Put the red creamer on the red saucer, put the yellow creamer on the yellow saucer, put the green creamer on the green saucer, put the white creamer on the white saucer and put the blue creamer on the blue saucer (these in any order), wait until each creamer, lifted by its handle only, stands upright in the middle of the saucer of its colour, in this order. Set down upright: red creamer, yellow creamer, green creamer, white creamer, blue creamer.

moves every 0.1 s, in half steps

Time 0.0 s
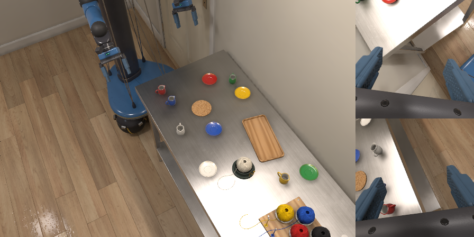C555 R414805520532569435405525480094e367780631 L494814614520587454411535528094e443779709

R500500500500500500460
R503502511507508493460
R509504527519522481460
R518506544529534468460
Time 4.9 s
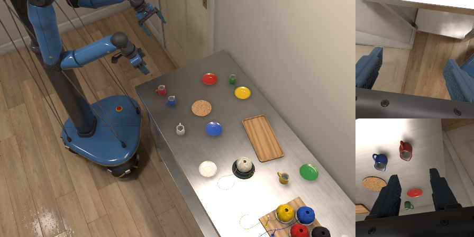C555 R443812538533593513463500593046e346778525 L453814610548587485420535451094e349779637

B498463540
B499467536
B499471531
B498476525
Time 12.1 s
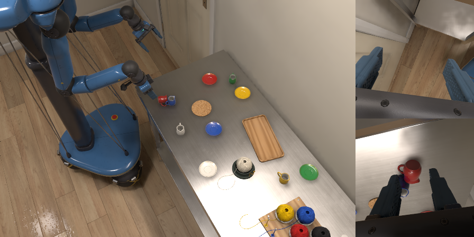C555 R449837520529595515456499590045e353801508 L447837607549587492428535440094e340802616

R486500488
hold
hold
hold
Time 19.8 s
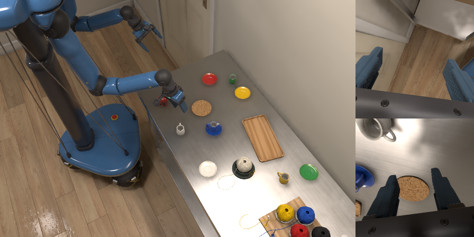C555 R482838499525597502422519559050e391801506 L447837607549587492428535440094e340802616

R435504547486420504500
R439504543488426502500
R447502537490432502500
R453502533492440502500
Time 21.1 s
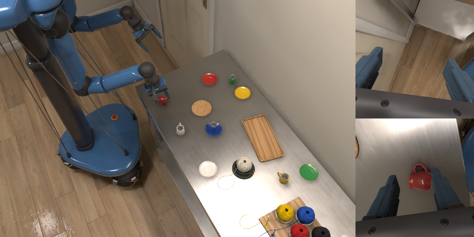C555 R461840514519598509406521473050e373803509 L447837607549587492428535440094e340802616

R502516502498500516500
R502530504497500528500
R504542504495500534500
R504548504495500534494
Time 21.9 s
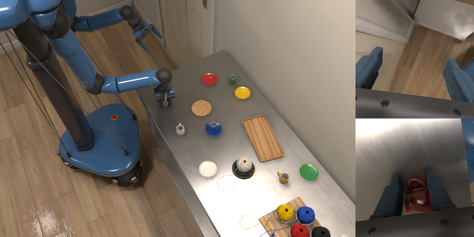C555 R462856515491600504404493473038e387802509 L447837607549587492428535440094e340802616

R500510500
hold
hold
R500500500500500500494
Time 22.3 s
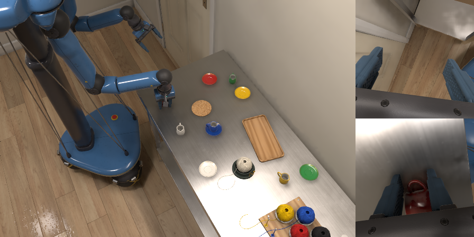C555 R462857515491600504404493473038e387802509 L447837607549587492428535440094e340802616

hold
hold
hold
hold
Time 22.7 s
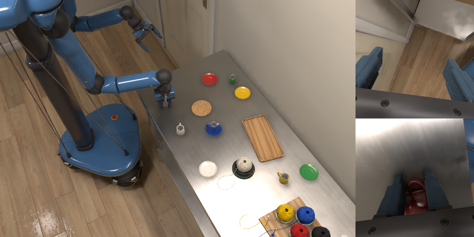C555 R462857515491600504404493473032e387802509 L447837607549587492428535440094e340802616

R500500500500500500494
hold
R500500500500500500494
hold
hold
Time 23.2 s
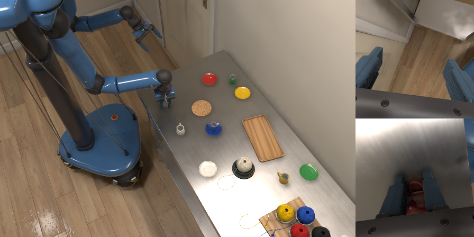C555 R462857515491600504404493473027e387802509 L447837607549587492428535440094e340802616

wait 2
R500494500
R498490500500502498500
R498490498500510488500
R498490498500518478500
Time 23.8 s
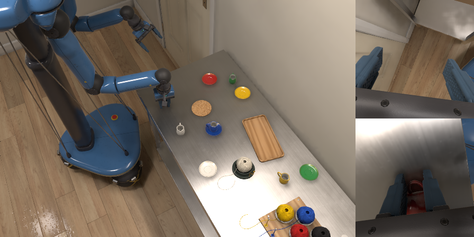C555 R462855515495600504403497476027e385802509 L447837607549587492428535440094e340802616

R496490498499522472500
R496492498499522470500
R496494500499520472500
R496496500497522472500
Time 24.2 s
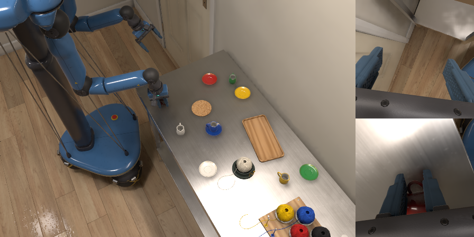C555 R461853514517598503402518492027e371803509 L447837607549587492428535440094e340802616

R496496498495522472500
R496496498493522472500
R496494498493522472500
R496494498493522474500
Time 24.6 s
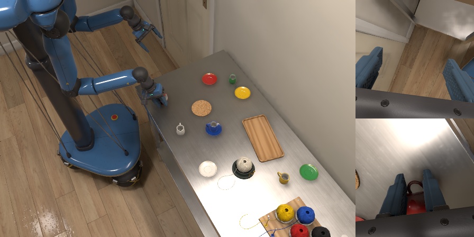C555 R460853514538592494408538508027e359802507 L447837607549587492428535440094e340802616

R494494500491522474500
R494496500489522474500
R494496498487522474500
R494496500487522474500
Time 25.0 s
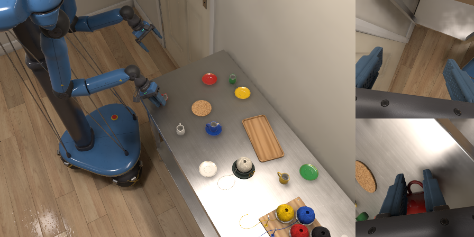C555 R459852514553582479420557519027e351801502 L447837607549587492428535440094e340802616

R494496500487522474500
R494496500485522476500
R494494500485522476500
R496494500485522476500
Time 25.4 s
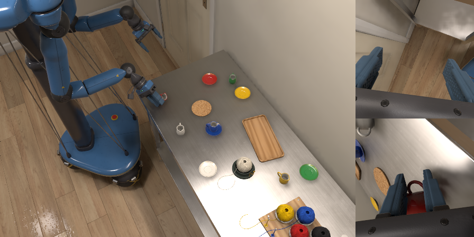C555 R458851514562570464434571524027e352800497 L447837607549587492428535440094e340802616

R494496502484522478500
R494496502482522480500
R494494502482524480500
R494496502482524480500
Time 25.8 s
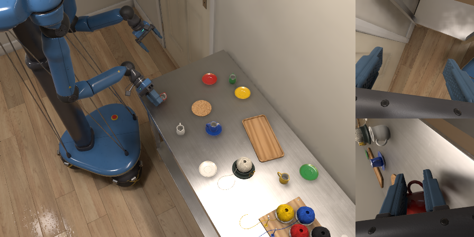C555 R456849514564551442453585523027e359802498 L447837607549587492428535440094e340802616

R494500502480522480500
R494502502480520482500
R496506502488514490500
R498508502496506498514
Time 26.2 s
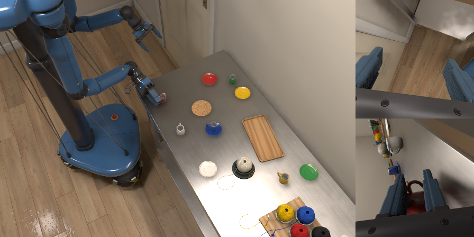C555 R455850515561535428467593517027e367803504 L447837607549587492428535440094e340802616

R498504500500500500505
hold
hold
R498506500502500502494
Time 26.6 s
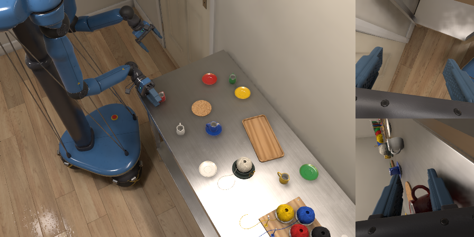C555 R455850515560533428468593517040e367803504 L447837607550586492428535440094e340802616

R500504500500500502496
R500500500
R490496496
R478490494502500500513
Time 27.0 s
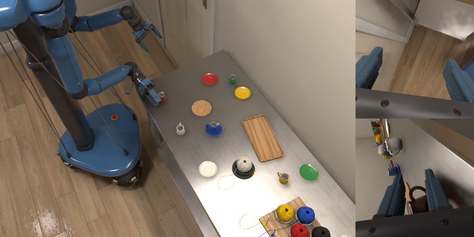C555 R454850514560534428468593517033e366803503 L447837607549587492428535440094e340802616

R464478497504500502500
R456466499508500506500
R464460505516500516500
R478458508524500521500
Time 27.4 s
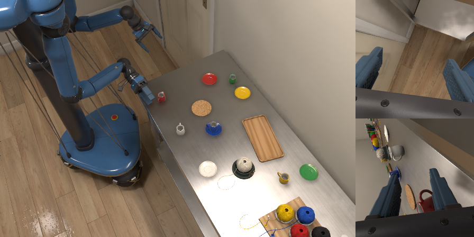C555 R446844514558543431462589524045e361802496 L447837607549587492428535440094e340802616

R488462510526500521500
R492470508522502520500
R494478506518502516500
R496482504514500510500
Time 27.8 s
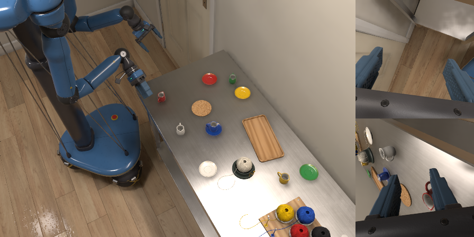C555 R444837516550563440450577539045e358801495 L447837607549587492428535440094e340802616

R498490502506500506500
hold
R500500502500500500500
hold
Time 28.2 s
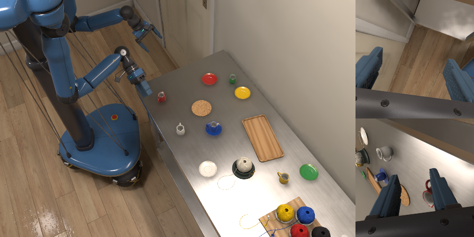C555 R443836517548566442447575541045e358801495 L447837607549587492428535440094e340802616

R500500500502500500500
R506504496514494510500
R512508494526488519500
R514512492539484525500
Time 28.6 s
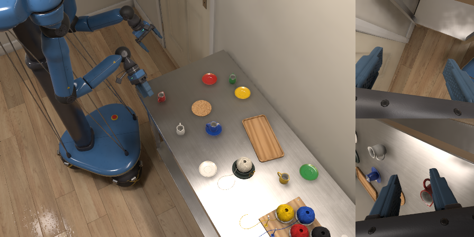C555 R444836516546572449442568545045e355801496 L447837607549587492428535440094e340802616

R518514492549480529500
R518512494551478529500
R518508496549478527500
R518506498546478521500
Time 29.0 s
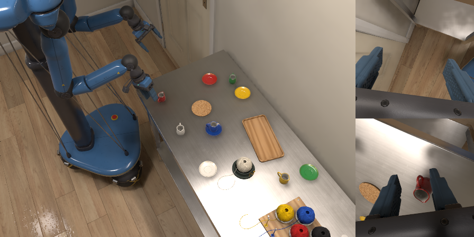C555 R448839515532593484423536553045e354802505 L447837607550586492428535440094e340802616

R516504498542480517500
R510502496534484515500
R508502496530486511500
R508502498524488507500
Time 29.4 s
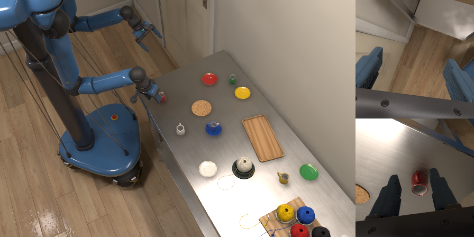C555 R451840514519596520412507547045e363803509 L447837607549587492428535440094e340802616

R506500498518492506500
R502498498510496504500
R500500500
hold
